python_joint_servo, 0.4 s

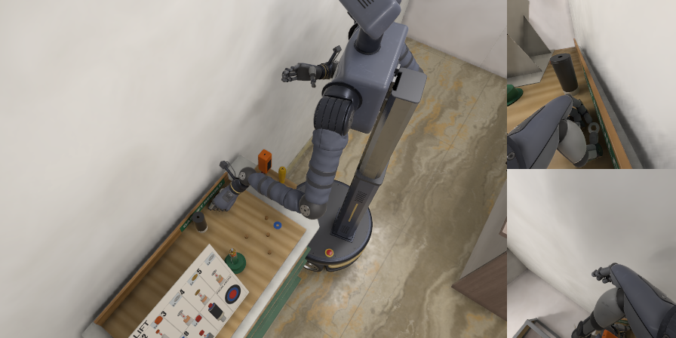R joints -42 12 -3 132 123 -48 -16, 265 -58 379, -5 96 28, 99 1 15, 96, tips 15 -12 123, 21 106 124, 4 106 125, -13 107 122, -28 104 102. L joints -8 30 -19 89 -23 -60 129, 451 395 14, 49 -8 -87, -15 -99 0, 9, tips 18 -28 107, 18 -61 108, 6 -44 74, -10 -40 66, -21 -39 60. Torso joints 926. Camera -21 972 1500, 22 -46 -86, -92 -40 -2
right.servo_j([-0.737, 0.202, -0.047, 2.298, 2.145, -0.834, -0.284])
right.gripper.move(0.096)
right.move_thumb(0.015, -0.012, 0.123)
right.move_index(0.021, 0.106, 0.124)
right.move_middle(0.004, 0.106, 0.125)
right.move_ring(-0.013, 0.107, 0.122)
right.move_little(-0.028, 0.104, 0.102)
left.servo_j([-0.144, 0.522, -0.328, 1.560, -0.395, -1.042, 2.253])
left.gripper.move(0.009)
left.move_thumb(0.018, -0.028, 0.107)
left.move_index(0.018, -0.061, 0.108)
left.move_middle(0.006, -0.044, 0.074)
left.move_ring(-0.010, -0.040, 0.066)
left.move_little(-0.021, -0.039, 0.060)
torso.move(0.926)

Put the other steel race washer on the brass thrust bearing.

right.servo_j([-0.736, 0.202, -0.048, 2.299, 2.144, -0.833, -0.283])
left.servo_j([-0.150, 0.527, -0.324, 1.577, -0.389, -1.052, 2.246])
left.gripper.move(0.000)
left.move_thumb(0.018, -0.034, 0.104)
left.move_index(0.019, -0.055, 0.105)
left.move_middle(0.006, -0.044, 0.071)
left.move_ring(-0.010, -0.040, 0.063)
left.move_little(-0.020, -0.039, 0.057)
